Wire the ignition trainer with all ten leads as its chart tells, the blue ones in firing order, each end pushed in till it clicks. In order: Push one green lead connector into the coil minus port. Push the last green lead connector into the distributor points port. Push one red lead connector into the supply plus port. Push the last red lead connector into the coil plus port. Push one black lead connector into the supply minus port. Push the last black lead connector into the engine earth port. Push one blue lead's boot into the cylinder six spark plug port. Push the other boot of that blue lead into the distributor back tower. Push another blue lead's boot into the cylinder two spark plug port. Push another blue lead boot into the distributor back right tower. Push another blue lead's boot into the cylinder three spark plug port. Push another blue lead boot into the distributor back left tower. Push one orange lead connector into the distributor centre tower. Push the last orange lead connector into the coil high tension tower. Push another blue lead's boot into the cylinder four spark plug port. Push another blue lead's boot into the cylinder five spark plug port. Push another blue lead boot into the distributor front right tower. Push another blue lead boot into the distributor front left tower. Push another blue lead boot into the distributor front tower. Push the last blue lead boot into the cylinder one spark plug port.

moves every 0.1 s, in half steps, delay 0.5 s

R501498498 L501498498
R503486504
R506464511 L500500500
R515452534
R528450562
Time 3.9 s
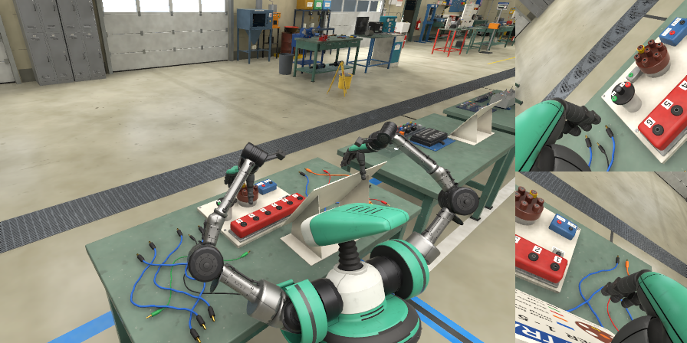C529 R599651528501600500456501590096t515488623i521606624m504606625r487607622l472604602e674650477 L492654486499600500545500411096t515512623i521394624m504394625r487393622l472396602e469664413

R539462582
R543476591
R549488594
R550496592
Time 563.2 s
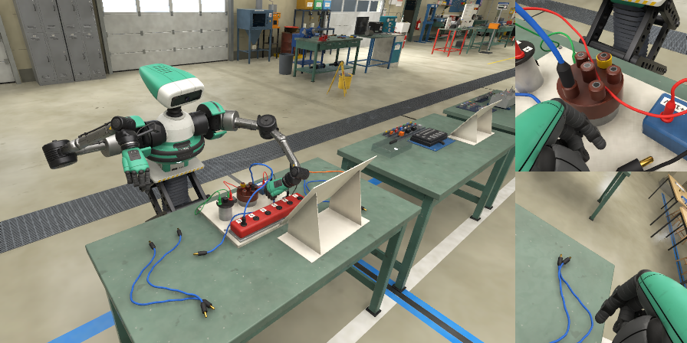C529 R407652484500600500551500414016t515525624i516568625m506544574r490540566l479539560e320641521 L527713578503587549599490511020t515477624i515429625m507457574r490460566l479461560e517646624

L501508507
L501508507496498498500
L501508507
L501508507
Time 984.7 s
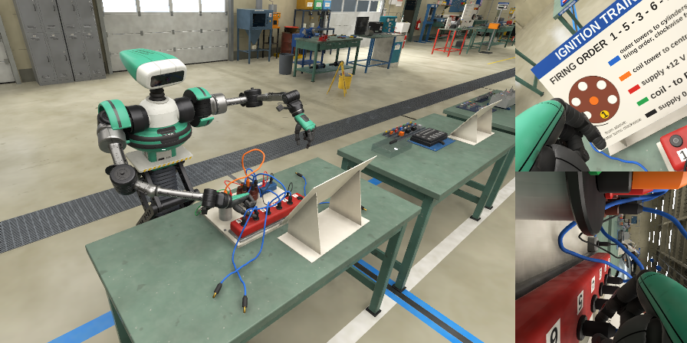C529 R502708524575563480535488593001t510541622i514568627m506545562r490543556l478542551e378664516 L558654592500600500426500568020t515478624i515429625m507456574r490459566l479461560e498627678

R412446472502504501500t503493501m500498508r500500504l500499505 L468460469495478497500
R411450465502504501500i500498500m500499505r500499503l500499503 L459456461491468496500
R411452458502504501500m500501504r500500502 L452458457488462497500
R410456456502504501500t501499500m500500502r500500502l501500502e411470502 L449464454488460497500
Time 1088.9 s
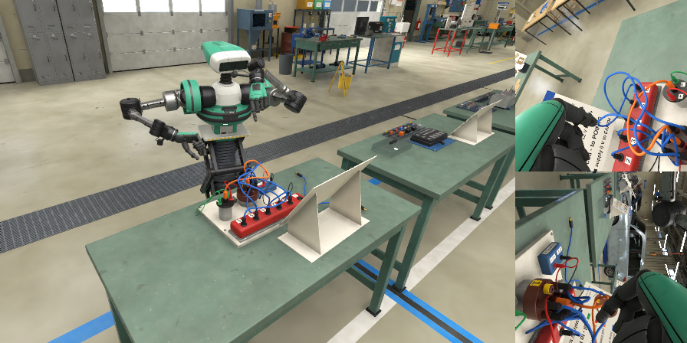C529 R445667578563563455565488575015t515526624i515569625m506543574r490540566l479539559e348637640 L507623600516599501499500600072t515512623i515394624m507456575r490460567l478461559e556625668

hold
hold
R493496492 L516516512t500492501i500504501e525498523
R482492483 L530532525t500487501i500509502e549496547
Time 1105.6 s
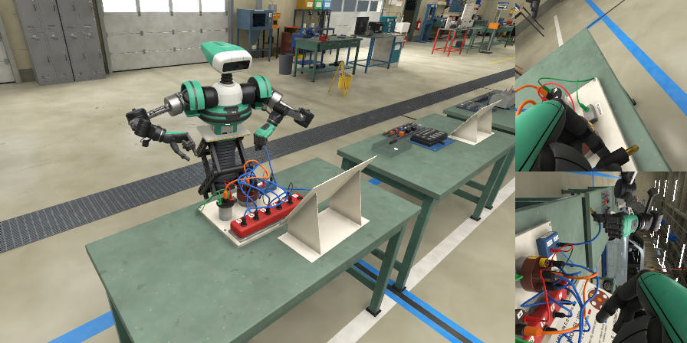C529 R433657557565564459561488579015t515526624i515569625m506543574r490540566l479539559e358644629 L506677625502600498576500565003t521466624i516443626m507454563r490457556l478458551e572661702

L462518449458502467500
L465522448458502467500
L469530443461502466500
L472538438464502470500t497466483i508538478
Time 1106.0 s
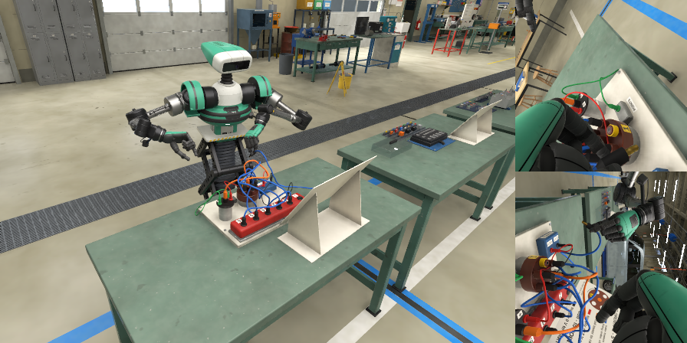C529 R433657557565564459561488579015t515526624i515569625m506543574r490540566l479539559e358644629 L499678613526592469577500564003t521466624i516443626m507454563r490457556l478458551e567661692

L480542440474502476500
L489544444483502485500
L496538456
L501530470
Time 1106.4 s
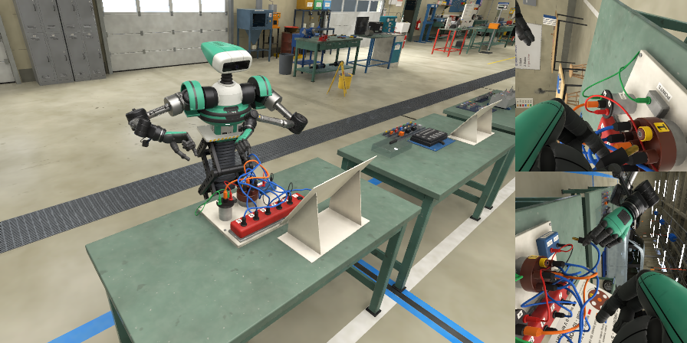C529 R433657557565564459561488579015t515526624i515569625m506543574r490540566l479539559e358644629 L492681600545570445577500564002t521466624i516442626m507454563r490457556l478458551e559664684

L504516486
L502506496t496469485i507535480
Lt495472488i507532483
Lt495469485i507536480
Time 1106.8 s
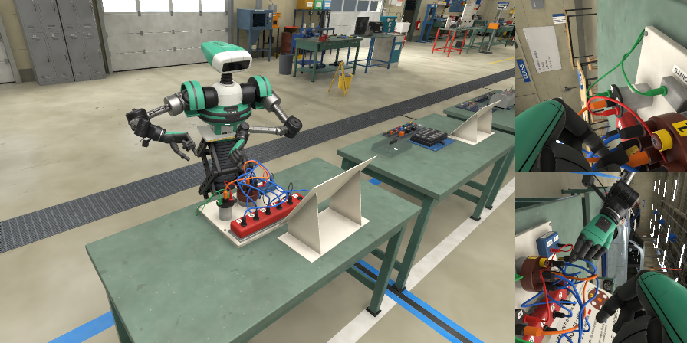C529 R433657557565564459561488579015t515526624i515569625m506543574r490540566l479539559e358644629 L489688588552556436578500563003t520466624i516442626m507454563r490457556l478458551e552668680

Lt497466483i508539477
hold
hold
hold
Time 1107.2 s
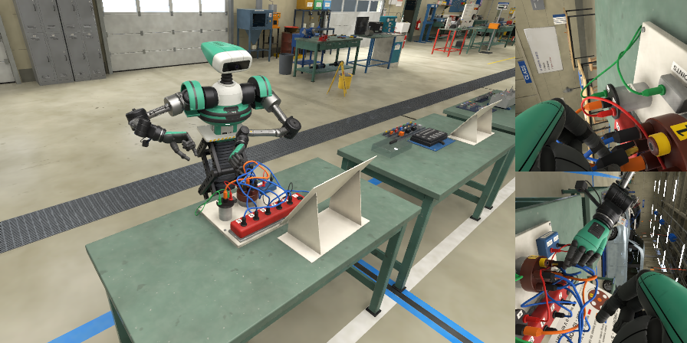C529 R433657557565564459561488579015t515526624i515569625m506543574r490540566l479539559e358644629 L489690586552556435578500563003t519466624i516442626m507454563r490457556l478458551e552669680

hold
hold
hold
hold
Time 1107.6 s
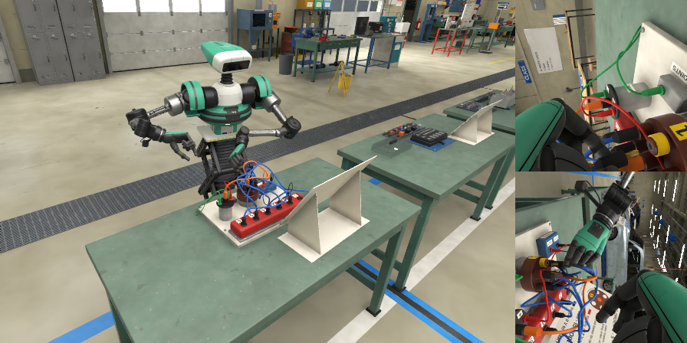C529 R433657557565564459561488579015t515526624i515569625m506543574r490540566l479539559e358644629 L489690586552556435578500563003t517466624i516442626m507454563r490457556l478458551e552669680

hold
hold
hold
hold
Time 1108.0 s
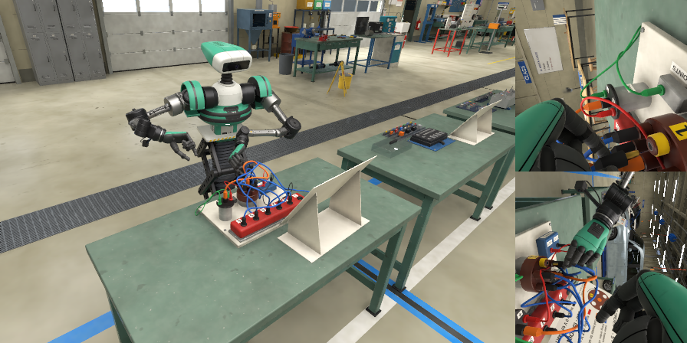C529 R433657557565564459561488579015t515526624i515569625m506543574r490540566l479539559e358644629 L489690586552556435578500563003t517466624i516442626m507454563r490457556l478458551e552669680

hold
hold
hold
hold
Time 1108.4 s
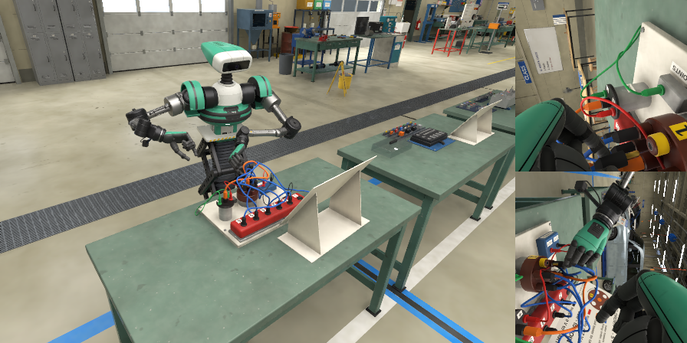C529 R433657557565564459561488579015t515526624i515569625m506543574r490540566l479539559e358644629 L490690586552556435578500563003t517466624i516442626m507454563r490457556l478458551e552669680

hold
hold
hold
hold
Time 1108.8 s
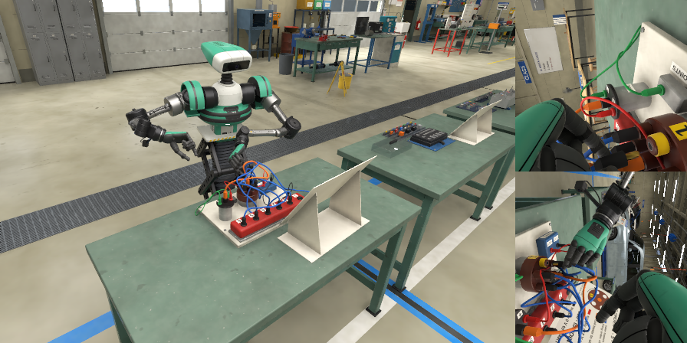C529 R433657557565564459561488579015t515526624i515569625m506543574r490540566l479539559e358644629 L490690586552556435578500563003t517466624i516442626m507454563r490457556l478458551e552669680

hold
hold
hold
hold
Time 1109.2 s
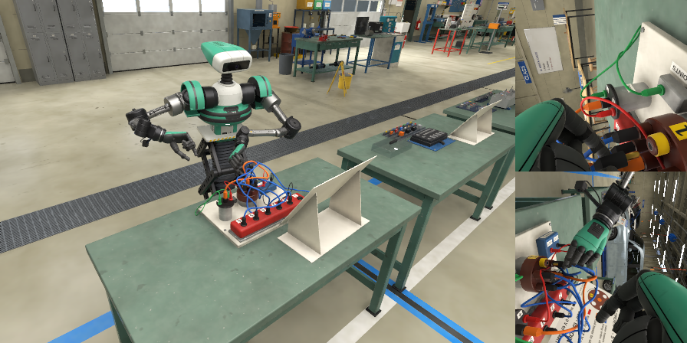C529 R433657557565564459561488579015t515526624i515569625m506543574r490540566l479539559e358644629 L490690586552556435578500563003t516466624i516442626m507454563r490457556l478458551e552669680

hold
hold
hold
hold
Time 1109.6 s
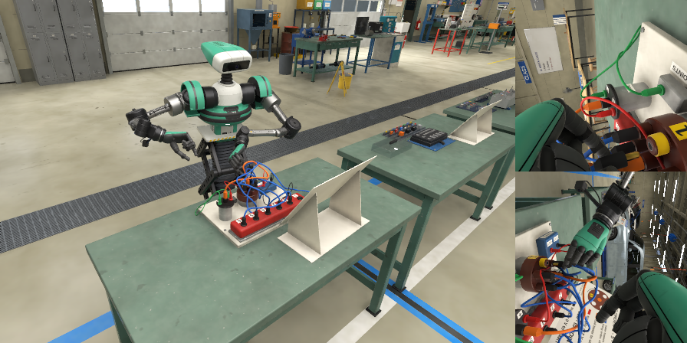C529 R433657557565564459561488579015t515526624i515569625m506543574r490540566l479539559e358644629 L490690586552556435578500563003t516466624i516442626m507454563r490457556l478458551e552669680

hold
hold
hold
hold
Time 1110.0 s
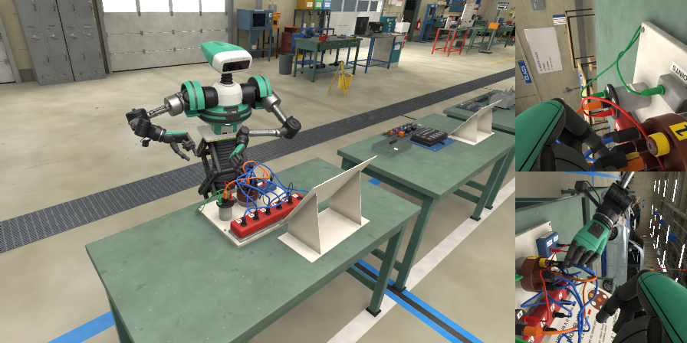C529 R433657557565564459561488579015t515526624i515569625m506543574r490540566l479539559e358644629 L490690586552556435578500563003t516466624i516442626m507454563r490457556l478458551e552669680

hold
hold
hold
hold
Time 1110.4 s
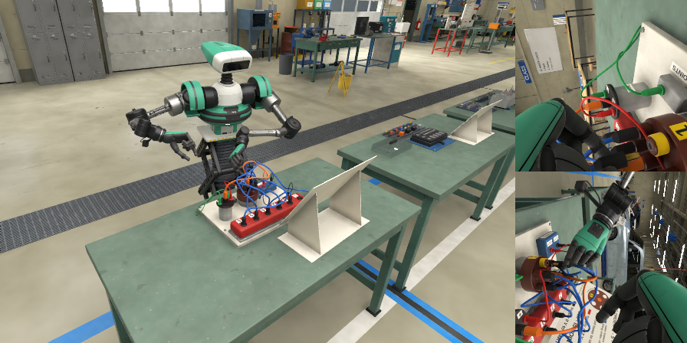C529 R433657557565564459561488579015t515526624i515569625m506543574r490540566l479539559e358644629 L490690586552556435578500563003t516466624i516442626m507454563r490457556l478458551e552669680

hold
hold
hold
hold
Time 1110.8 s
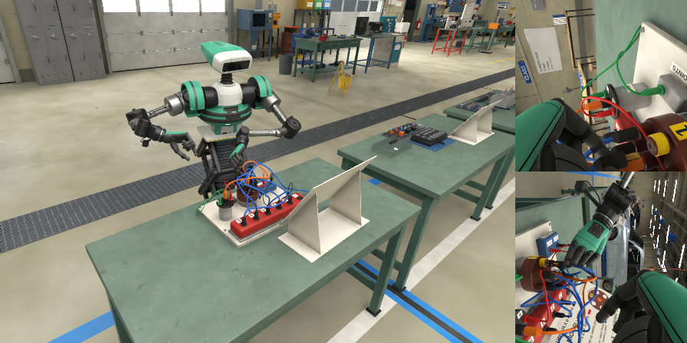C529 R433657557565564459561488579015t515526624i515569625m506543574r490540566l479539559e358644629 L490690586552556435578500563003t516466624i516442626m507454563r490457556l478458551e552669680

hold
hold
hold
hold
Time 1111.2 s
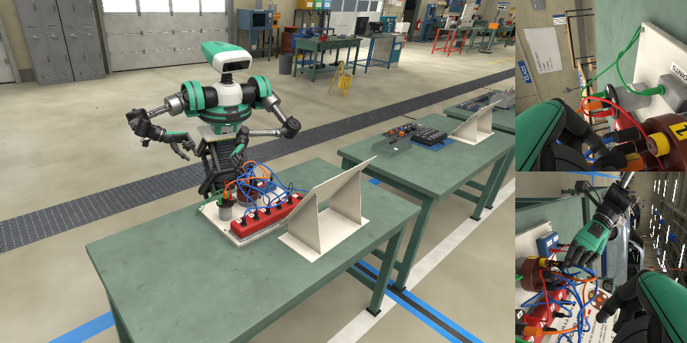C529 R433657557565564459561488579015t515526624i515569625m506543574r490540566l479539559e358644629 L490690586552556435578500563003t515466624i516442626m507454563r490457556l478458551e552669680

hold
hold
Lt503466484
hold
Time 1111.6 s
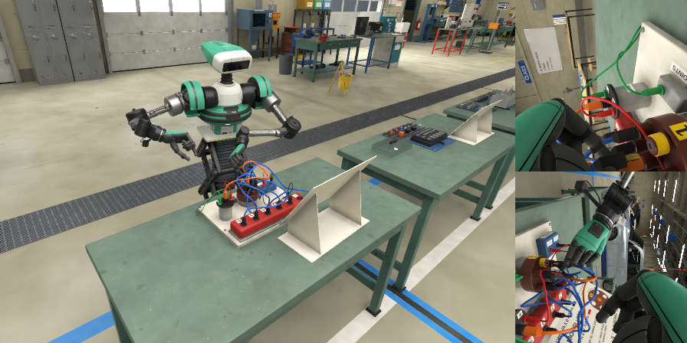C529 R433657557565564459561488579015t515526624i515569625m506543574r490540566l479539559e358644629 L490690586552556435578500563003t515466624i516442626m507454563r490457556l478458551e552669680

hold
hold
hold
L499502502t502470486i507535480
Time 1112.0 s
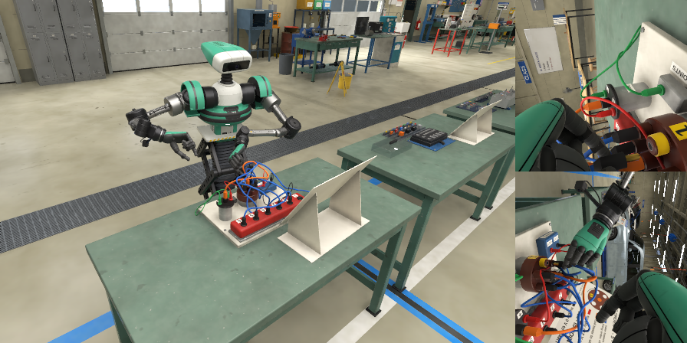C529 R433657557565564459561488579015t515526624i515569625m506543574r490540566l479539559e358644629 L490690586552556435578500563003t515466624i516442626m507454563r490457556l478458551e552669680

L499504502497500501500t501472488i506532483
L496506503496500503500t501475490i506530485
L496508503496500505500t500476490i505528486
L496508503496500505500t500477491i505527487
L499508502t500478492i505526488
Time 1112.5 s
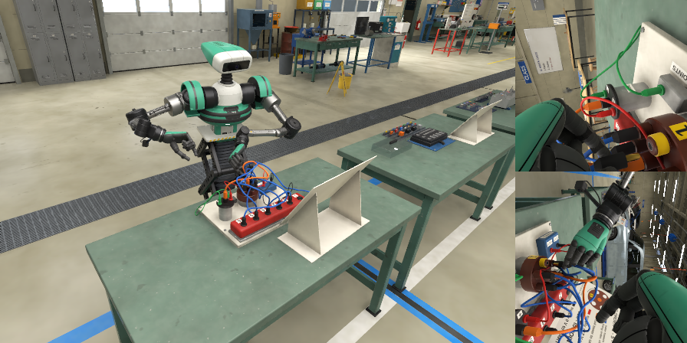C529 R433657557565564459561488579015t515526624i515569625m506543574r490540566l479539559e358644629 L490690586552556435578500563003t516466624i516443626m507454563r490457556l478458551e552669680

L499506502499500502500i504525488
L499508502499500502500i504524489
L500508500
L500506500t501478492i503523490
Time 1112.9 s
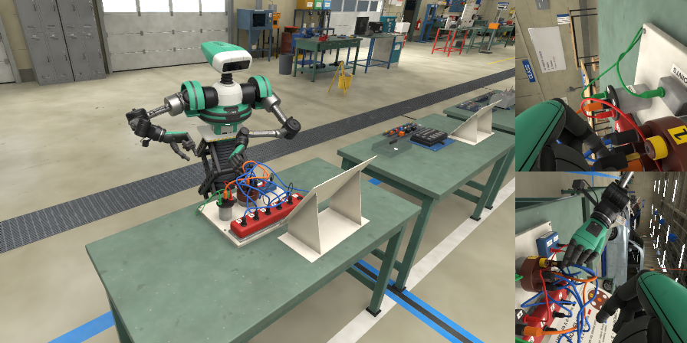C529 R433657557565564459561488579015t515526624i515569625m506543574r490540566l479539559e358644629 L489692586550556434578504563004t516467624i516443626m507454563r490457556l478458551e552671682

L500504500
L500506500
L500506500
L500506500
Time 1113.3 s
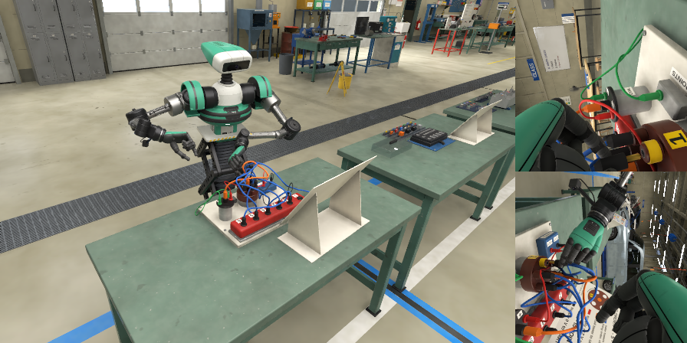C529 R433657557565564459561488579015t515526624i515569625m506543574r490540566l479539559e358644629 L488694587550556433578506563004t515468624i517444626m507454563r490457556l478458551e552672683

L500506500
hold
L503506499
L503508499t503478492i503523490
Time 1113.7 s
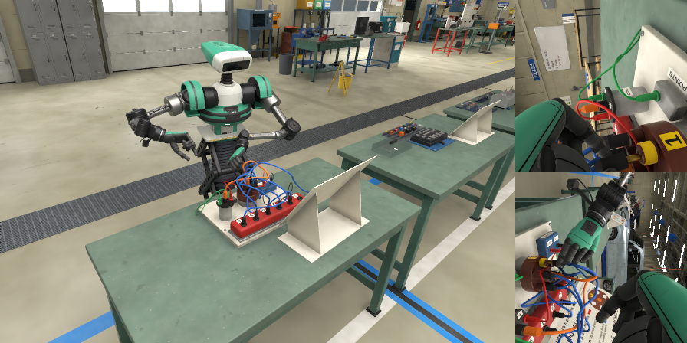C529 R433657557565564459561488579015t515526624i515569625m506543574r490540566l479539559e358644629 L488695586549555433578506563004t516468624i517443626m507454563r490457556l478458551e552672683

L502512501
L502514501
L502510501
L502512501
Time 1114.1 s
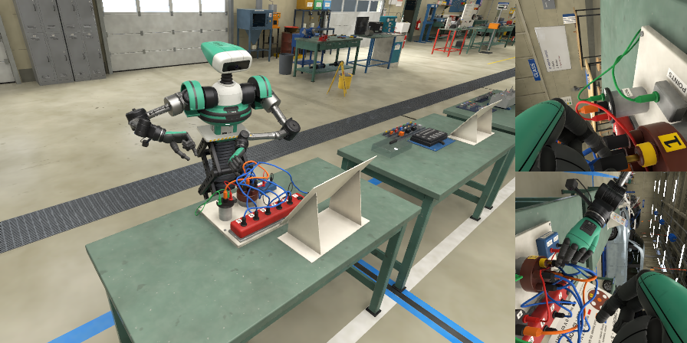C529 R433657557565564459561488579015t515526624i515569625m506543574r490540566l479539559e358644629 L488695586549555433578506562004t515468624i517443626m507454563r490457556l478458551e551673683

hold
L501500498
hold
hold
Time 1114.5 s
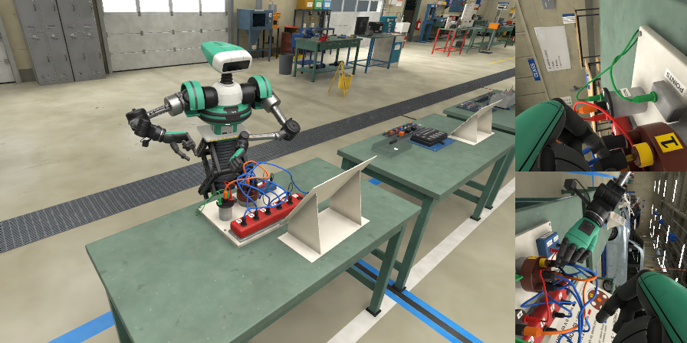C529 R433657557565564459561488579015t515526624i515569625m506543574r490540566l479539559e358644629 L488696586549555433578506562004t516468624i516443626m507454563r490457556l478458551e551673683

L502500501
hold
hold
hold
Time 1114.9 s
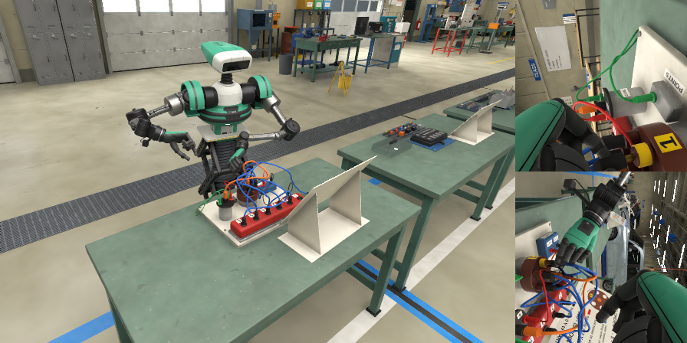C529 R433657557565564459561488579015t515526624i515569625m506543574r490540566l479539559e358644629 L488696586550555433578506563004t516468624i516443626m507454563r490457556l478458551e551673683

hold
hold
L501500498501500498500t502481494i503519492
L500500496506500492500t502484495i503517493
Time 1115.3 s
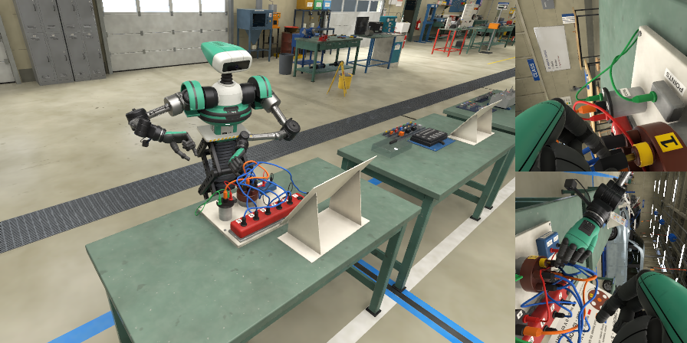C529 R433657557565564459561488579015t515526624i515569625m506543574r490540566l479539559e358644629 L488696586550555433578506563004t516468624i516443626m507454563r490457556l478458551e551673683

L498500495509498491500t501487496i502513495
L497502496505492494500t500492498i501508497
L498504499503492499500t500494498i501506498m500501501r500500501l501501501
L500506500500502500500t500493498i501507498m500501502r500500502
